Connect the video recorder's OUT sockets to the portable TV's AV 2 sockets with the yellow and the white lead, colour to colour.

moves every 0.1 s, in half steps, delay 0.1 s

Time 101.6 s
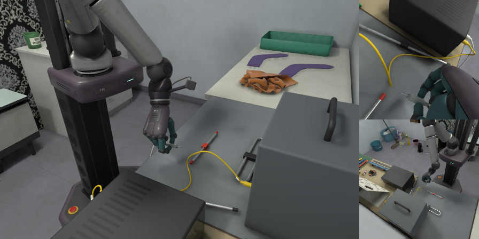C531 R488614401531594516460528413001t517535606i519557608m506545563r490543556l478542551e429487413

R479466426545512478500e371516476
R496472425545512478500
R521480427546510479500
R544490428546510479500t501505498i501495498
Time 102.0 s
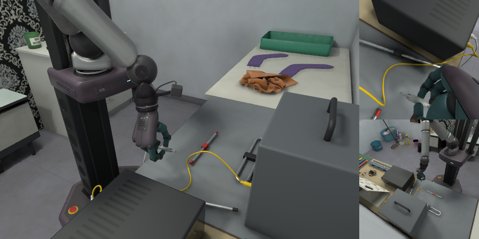C531 R487609390543583535459552425001t517535606i519557608m506545563r490543556l478542551e411492408

R573500429546510479500t501504498
R597510432544510480500t501505498i501494497
R613520435539508483500t501507497i501493496
R620526439535508484500t502508496i502492495
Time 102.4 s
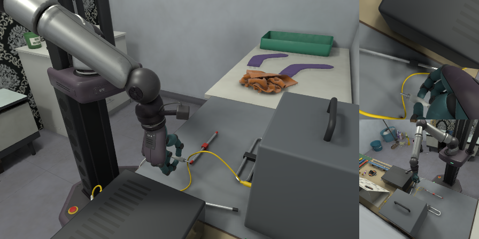C531 R501610380553568551463573442001t517535606i519556608m506545563r490543556l478542551e408510395

R619532441525504487500t502509496i502491495
R617534442t502510495
R609534446506500494500i501491495
R599534453t501511495i501490494
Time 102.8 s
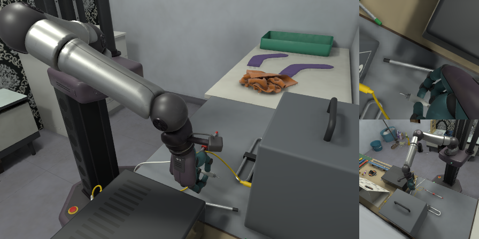C531 R519614370557559557466581451000t518535605i519556608m506545563r490543556l478542551e421527388

R577528463e581550496
R555520473t501509496i502491495
R532512485
Rt501505498i501494497m500501499
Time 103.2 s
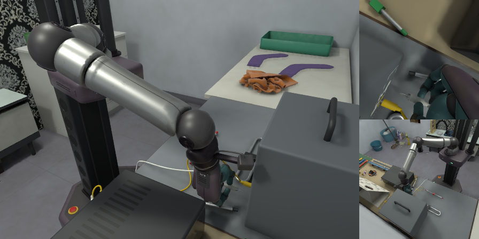C531 R529618365558558557467581452000t518535606i519556608m506545563r490543556l478542551e432534387

Rt501504499i501495498
hold
R500498500t501505498
hold
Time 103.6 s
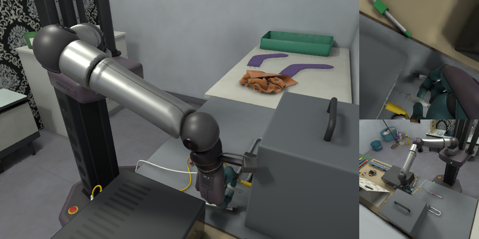C531 R530619365558558557467581451001t518535606i519556608m506546562r490543556l478542551e433535387

hold
hold
R503496499500502500500
R506496495
R511496493501504503500
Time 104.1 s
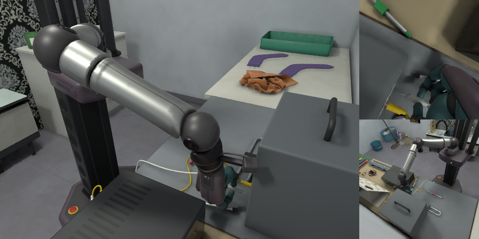C531 R531618364558558557467581452001t518535606i519556608m506546562r490543556l478542551e433535387

R515496492
R518498491
R518498491
R515498492
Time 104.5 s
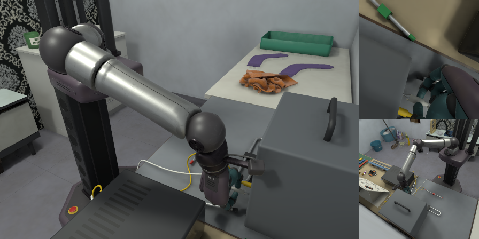C531 R533618362558558556465581453001t518535606i519556608m506546562r490543556l478542551e436536388

R513498493
R509498497
R507498498t502506497i501494496
Rt503507497i501493496
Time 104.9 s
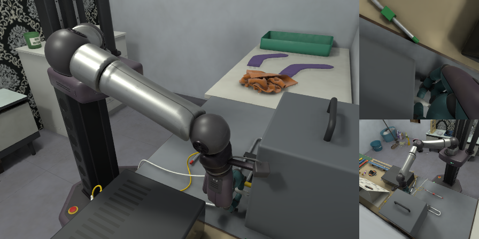C531 R534618362558558556465581453001t517535606i519556608m506546562r490543556l478542551e438537388

Rt503508496i501492495
Rt502509496i501491495
Rt502510495i501490494
Rt502513494i502487493m500499501
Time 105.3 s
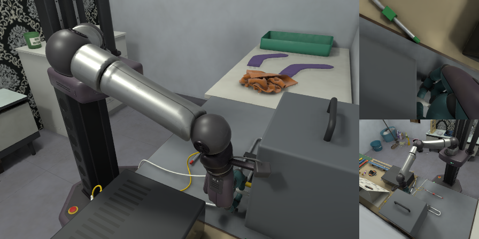C531 R535618362558558556465581453001t517535606i519556607m506546562r490543556l478542551e438537388

R504496499t504520488i504482487r500500501
R507496498t504523486i505479485
R512496495t505523485i505479484
R517496493
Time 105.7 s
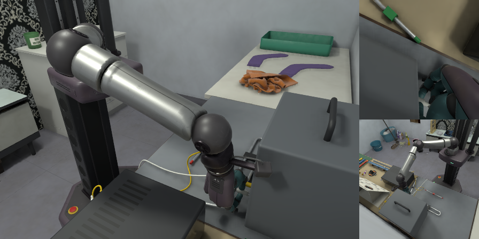C531 R535618362558558556465581453000t517536606i519556608m506545563r490543556l478542551e439537388

R521496492t505523485r500500499
R524496491
R524494491
R521494492
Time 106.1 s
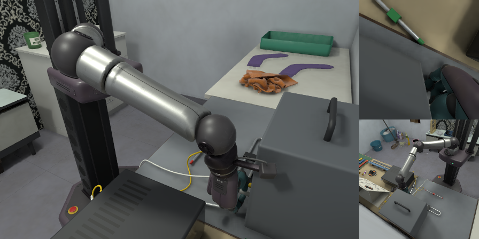C531 R537618361558559557465581453000t516536605i519556608m506545563r490543556l478542551e441539388

Rt505522485i505478484
hold
hold
hold
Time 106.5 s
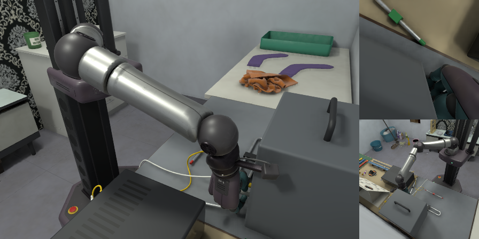C531 R538618360558559556464581453000t513537605i519556608m506545563r490543556l478542551e442539389

hold
R511496497
R509496499
R504496501
R499496504
R496498507
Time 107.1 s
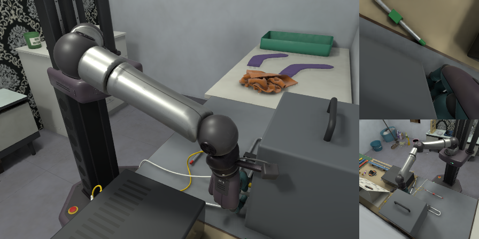C531 R537618360559559556464581453000t513537605i519556608m506545563r490543556l478542551e442539388

R494498506
hold
hold
Rt505520487i505479485m500500499
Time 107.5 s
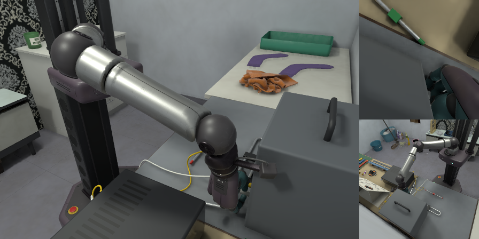C531 R537618361559558556465581453000t515537605i519556608m506545563r490543556l478542551e440538388

Rt504517490i504482488
Rt504519488i504480486
Rt505521486i505479484
Rt504517489i504482488
R499498504t501506497i501493497
R499498502t500499500i500501500
Rt500497500i500503500
R501498503t500495501i499505499
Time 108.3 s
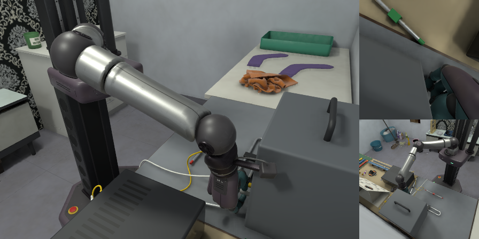C531 R537618361558558556465581453001t515535606i519558609m507545562r490543556l478542551e440538388

Rt501492502i499507499m500499505r500498504l500499504
Rt502496500i499507499m500500507r500499504l500499503
R490494497t502499500i500503500m500501507r500498507l501498506
R480488498m500500506l500500503
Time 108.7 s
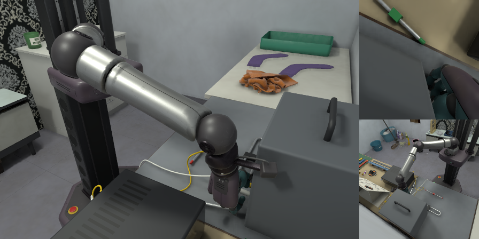C531 R537618361558558556465581453011t516529607i518565607m507544568r490542560l478540554e441538388

R463470499t501501500i500499500m500499505r500500503l500500503
R448450507t500494500i499506500r500500502l500500502
R437424520t499490501i498509500r500500502
R428406536i499508500m500500501
